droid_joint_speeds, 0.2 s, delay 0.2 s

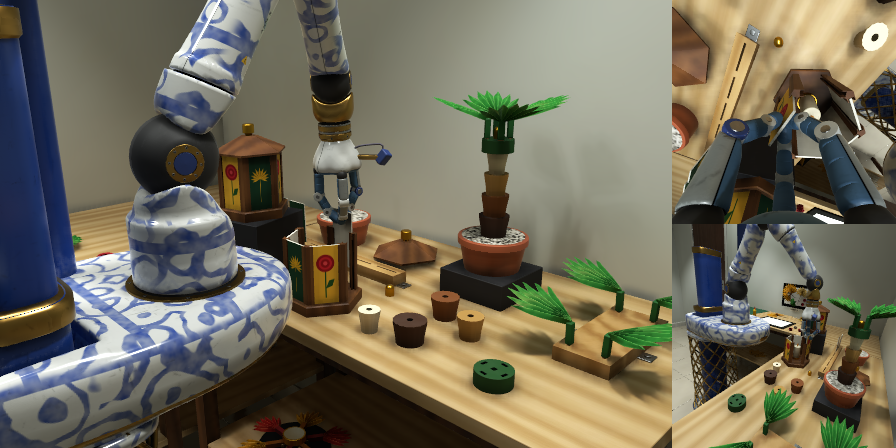R joints 15 26 37 120 -27 39 -138, 447 110 918, 6 0 -100, -100 2 -6, 0, tips 0 -10 146, 5 4 146, -6 4 146. Torso joints 540. Base. Camera -324 -737 1247, 64 71 -29, 74 -67 -2

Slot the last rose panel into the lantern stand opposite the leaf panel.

[-0.10, 0.11, -0.11, 0.03, -0.13, -0.13, 0.12, 0.97, 0.000, -0.016, 0.017, 0.021, 0.014, 0.021, -0.020, 0.013, 0.021, 0.000, 0.000, 0.000, 0.00]
